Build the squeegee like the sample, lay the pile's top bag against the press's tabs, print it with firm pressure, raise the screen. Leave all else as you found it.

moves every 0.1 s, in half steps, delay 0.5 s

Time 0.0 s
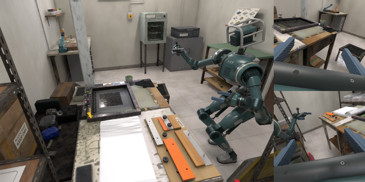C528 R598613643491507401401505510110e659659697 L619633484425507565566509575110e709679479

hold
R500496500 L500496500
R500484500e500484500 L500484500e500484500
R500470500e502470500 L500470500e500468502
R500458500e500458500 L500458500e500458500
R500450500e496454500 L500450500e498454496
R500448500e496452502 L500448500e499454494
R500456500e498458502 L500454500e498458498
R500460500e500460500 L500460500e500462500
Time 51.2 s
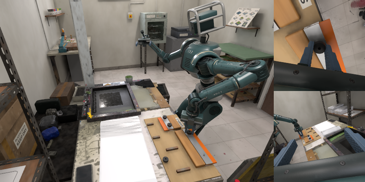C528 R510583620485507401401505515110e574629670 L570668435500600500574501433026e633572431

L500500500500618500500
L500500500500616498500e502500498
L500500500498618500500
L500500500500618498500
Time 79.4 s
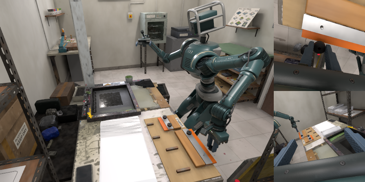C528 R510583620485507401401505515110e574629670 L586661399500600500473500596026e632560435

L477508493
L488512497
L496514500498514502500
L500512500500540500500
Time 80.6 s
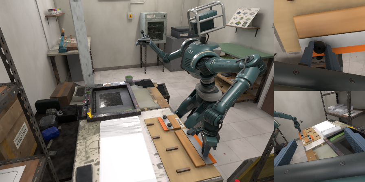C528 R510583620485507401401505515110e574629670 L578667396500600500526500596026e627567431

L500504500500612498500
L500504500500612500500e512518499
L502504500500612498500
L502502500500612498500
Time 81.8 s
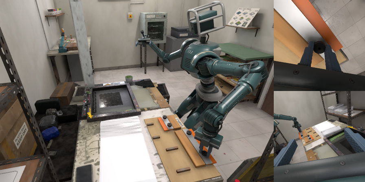C528 R510583620485507401401505515110e574629670 L578667397500600500553500415026e633575430

L502502498500612500500
L502502498500612500500
L500502498500612500500
L500502498500612498500
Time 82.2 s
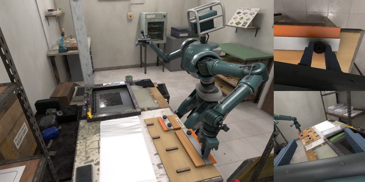C528 R510583620485507401401505515110e574629670 L578667397500600500481500402026e634577430

L500502498498614500500e506510501
L500502498500614500500
L500502498500612498500
L500502498500612500500
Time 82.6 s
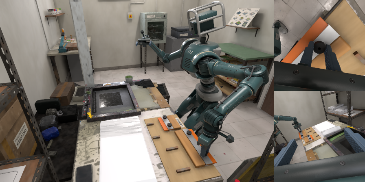C528 R510583620485507401401505515110e574630670 L578668397500600500414500450026e635579431

L500502498498588500500e504508500
L500502498498542500500
hold
hold
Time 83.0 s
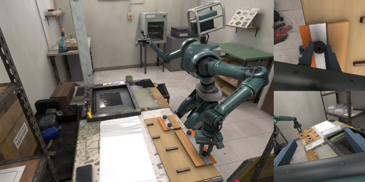C528 R510583620485507401401505515110e574629670 L578668397500600501405500533026e636581431

L500502498500452500510
L500502498498402500507
L498500500498386500500
L500500502500386500500e498496500
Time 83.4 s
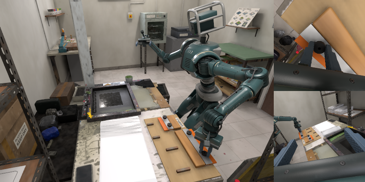C528 R510583620485507401401505515110e574629670 L578668397500600500426500567026e637582431

L500500500500386500500
L500500500500386500500
L500500500500384502500
L500500500498386502500
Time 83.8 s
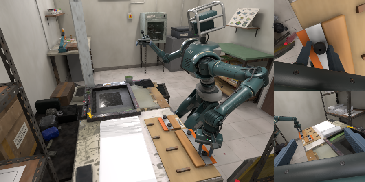C528 R510583620485507401401505515110e574629670 L578668396500600500400500505033e636580431

L500500500500386500500e496494500
L500500500500386500500
L500500500500386500500
L500500502500386500500
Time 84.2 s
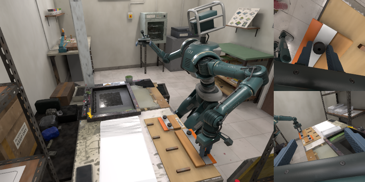C528 R510583620485507401401505515110e574629670 L578668396500600500432500427033e635579430

L500500500500386500500e496494500
L500500500500384502500
L500500500500384502500
L500500500500386500500
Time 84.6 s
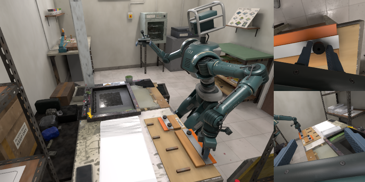C528 R510583620485507401401505515110e574630670 L578668396500600500501500400033e634577430

L500500500500386500500
L500500500500384500500
L500500500500386500500e494494499
L500500502500386500500
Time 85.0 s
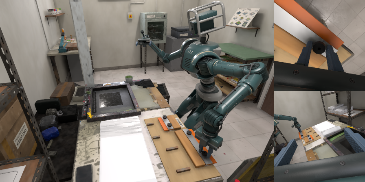C528 R510583620485507401401505515110e574629670 L578668396500600500577500437033e632575430

L500500502500386500500
L500500500500386500500
L500500500498386500500
L500500500498386500500
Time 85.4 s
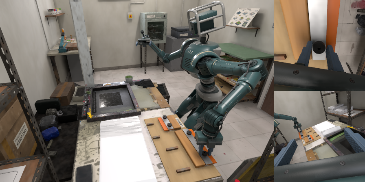C528 R510583620485507401401505515110e574629670 L578668396500600500598500518033e630572430

L500500500500386502500
L500500500500392502500
L500500500500434500500
L500500500500478500500
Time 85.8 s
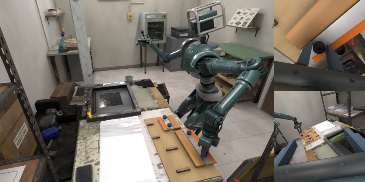C528 R510583620485507401401505515110e574629670 L578668396501600500549500587033e628569430

hold
L500500500
L500500500500510500489
L500500500500550500500
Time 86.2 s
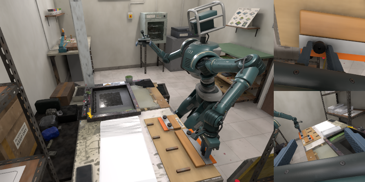C528 R510583620485507401401505515110e574629670 L578668396500600500479500598033e625566431

L500500500500594500500e516520498
L500500500500614500493
L500500500500618500500
L500500500500616498500
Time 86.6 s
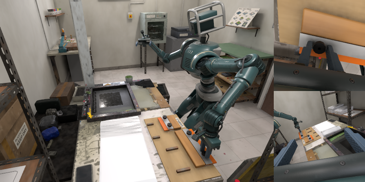C528 R510583620485507401401505515110e574629670 L578668396500600500481500598031e625566431

L500500500500616500500
L500500500500618500500
L500500500500618498500e512518499
L500500500500618498500
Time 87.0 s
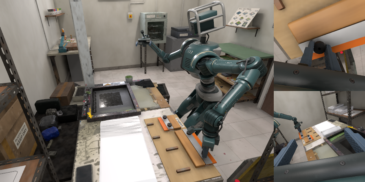C528 R510583620485507401401505515110e574629670 L578668396500600500565500576025e628569430

L502500500500618498500
L502500500500618498500
L502500500500618498500
L500500498500618498500
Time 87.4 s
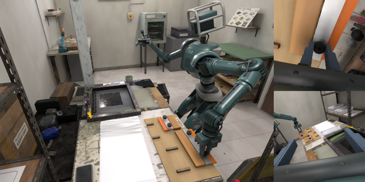C528 R510583620485507401401505515110e574629670 L578668396500600500600500497025e631573430

L502500498500616500500e510514501
L500500498500618500500
L500500500500618500500
L500500500500618500500
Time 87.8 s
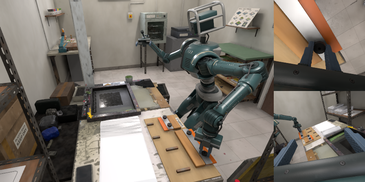C528 R510583620485507401401505515110e574629670 L578668396500600500568500427025e632575430

L500500500500616500500
L500500500500618500500e508512501
L500500500500618498500
L500498500500616500500
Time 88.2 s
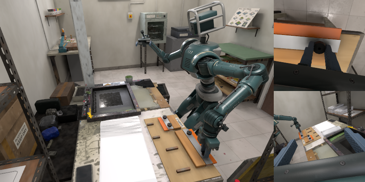C528 R510583620485507401401505515110e574630670 L578668396500600500486500401025e634577430

L500500500500618500500
L500498500498618498500e504508500
L500498500500618500500
L500500500500618500500
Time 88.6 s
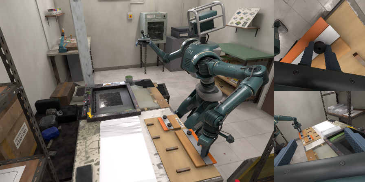C528 R510583620485507401401505515110e574629670 L578668396500600500414500449025e635579431

L500498500500610498500
L498498500500568498500e504510500
L498498500500524500500
hold
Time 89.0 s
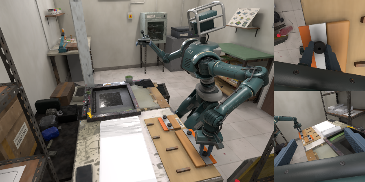C528 R510583620485507401401505515110e574630670 L578668396500600500406500535025e636581431

hold
hold
hold
hold
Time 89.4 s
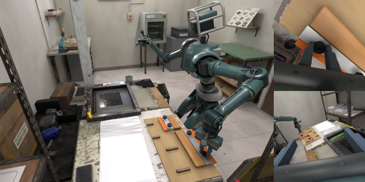C528 R510583620485507401401505515110e574630670 L578668396500600500437500577025e637583431

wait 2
L500496500500450500510
L500496500498400500507
L502498500500384500500
L500502502500384502500
L500502500500382500500
L500500500500382500500e498496500
L500500500500382500500
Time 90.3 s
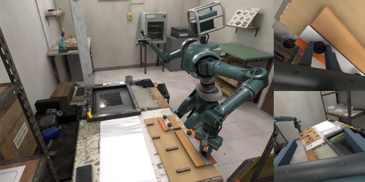C528 R510583620485507401401505515110e574630670 L578668396500600500413500549033e636582431

L500500500500382500500
L500500500500382500500
L500500500500382500500
L500500500500384500500e496494500
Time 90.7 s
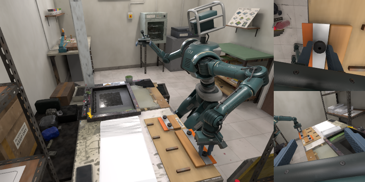C528 R510583620485507401401505515110e574629670 L578668396500600500404500474032e635580431

L500500500498384500500
L500500500498382500500
L500500500500382502500
L502500500500384502500
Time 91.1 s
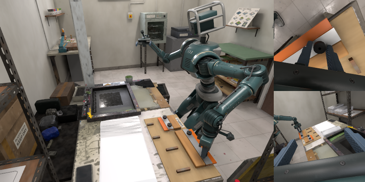C528 R510583620485507401401505515110e574630670 L578668396500600500471500404032e634577430

L502500500500384500500e496494500
L500500500500382500500
L498500500500382500500
L500500502500382500500
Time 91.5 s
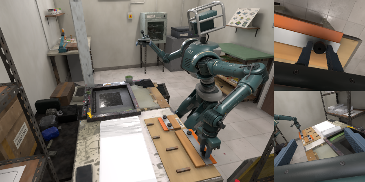C528 R510583620485507401401505515110e574629670 L578668396500600500556500417032e633575430

L500500502500382502500
L500500500500382502500
L500500500500382500500
L500500500500382500500e490488501
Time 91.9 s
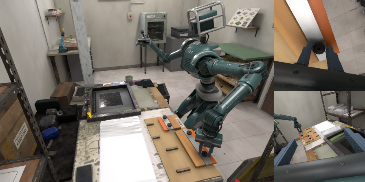C528 R510583620485507401401505515110e574629670 L578668396500600500600500492032e631573430

L500500500500382500500
L500500500500382500500
L500500500500390500500
L498500500500434500500
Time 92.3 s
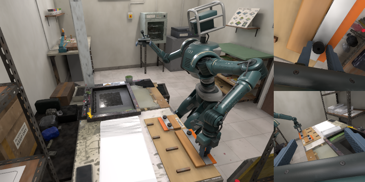C528 R510583620485507401401505515110e574629670 L578668396500600500576500564032e629570430

L500500500500478500500
hold
hold
hold
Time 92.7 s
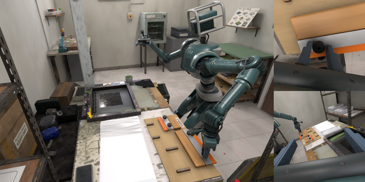C528 R510583620485507401401505515110e574630670 L578668396500600500498500600032e626567431

hold
L500502500
hold
hold
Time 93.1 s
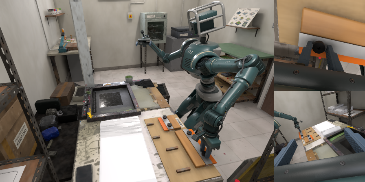C528 R510583620485507401401505515110e574630670 L578668396500600500479500598032e625566431

hold
L500500500500550500489e510512499
L500500500500598500500
L500500500500614500500
L500500500500618500500
L500500500500618500500
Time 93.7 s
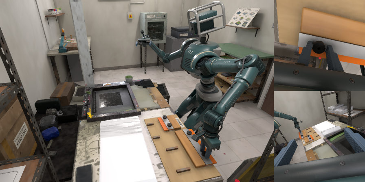C528 R510583620485507401401505515110e574630670 L578668396500600500484500599032e625566431

L500500500500618500493
L500500500500618500500e514516500
L502500500500618500504
L502500500500618500500
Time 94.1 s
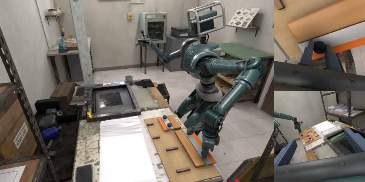C528 R510583620485507401401505515110e574630670 L578668396500600500565500576026e628570430

L502500500500618498500
L500500500500618498500
L500500500500616500500e512514501
L502498500500618500500
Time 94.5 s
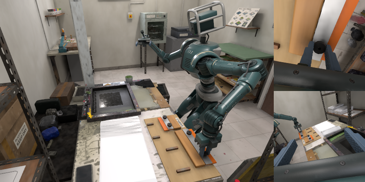C528 R510583620485507401401505515110e574629670 L578668396500600500600500497026e631573430

L502498498500618498500
L500498498500616498500
L498498500500618500500e508512501
L500498500500618500500
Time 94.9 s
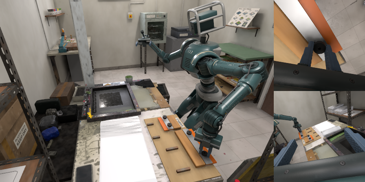C528 R510583620485507401401505515110e574629670 L578668396500600500560500420026e633575430

L500498500500616500500
L500498500500618500500
L500498500500618500500e506510501
L500498500500618498500
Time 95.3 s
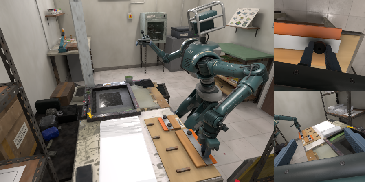C528 R510583620485507401401505515110e574629670 L578668396500600500475500403026e634578430

L500498500500618498500
L500498500500618500500e506512501
L500500500500616500500
L500498500500616498500
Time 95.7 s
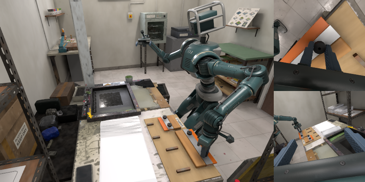C528 R510583620485507401401505515110e574629670 L578668396500600500409500459026e635579431

L500498500500610498500
L498498500500570500500
L500498502
hold
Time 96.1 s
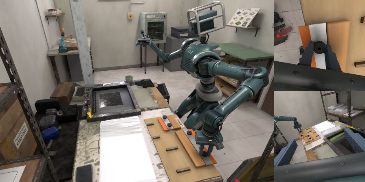C528 R510583620485507401401505515110e574630670 L578668396499600500406499535026e636582431

hold
hold
hold
hold
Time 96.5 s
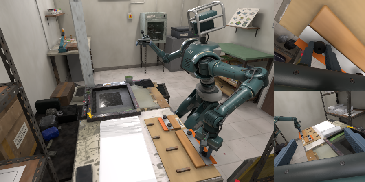C528 R510583620485507401401505515110e574629670 L578668396500600500436500577026e636582431

L500496502
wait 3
L498498500500452500510e500502500
L498498500500402500506
L500498500500384500500
L500500500500384500500
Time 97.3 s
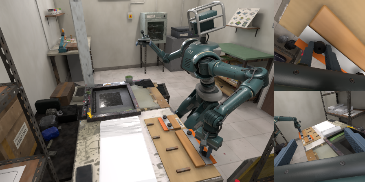C528 R510583620485507401401505515110e574629670 L578668397500600500436500577026e636582431

L500500500498384500500e498494500
L502500500500382500500
L502502500500382500500
L500500498500382500500
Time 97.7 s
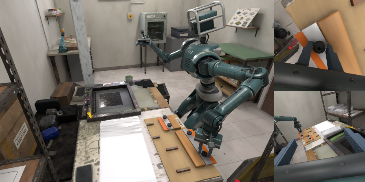C528 R510583620485507401401505515110e574630670 L578668397500600500402500518032e636581431

L500500500500382500500e498496500
L502500500500382500500
L500500500498382500500
L500500500498382500500
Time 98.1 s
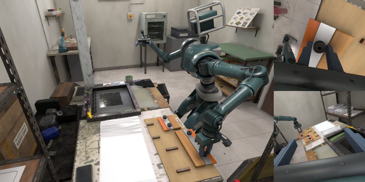C528 R510583620485507401401505515110e574629670 L578668396500600500417500444032e635579430

L500500502500382502500
L500500500500384502500
L500500500500384500500e494494499
L500500500500382500500
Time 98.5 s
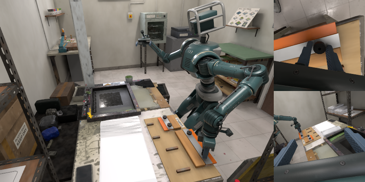C528 R510583620485507401401505515110e574629670 L578668396501600500503500400032e634577430

L500500500500382500500
L500500500500384500500
L500500500500382502500
L500500500498382502500e498490502
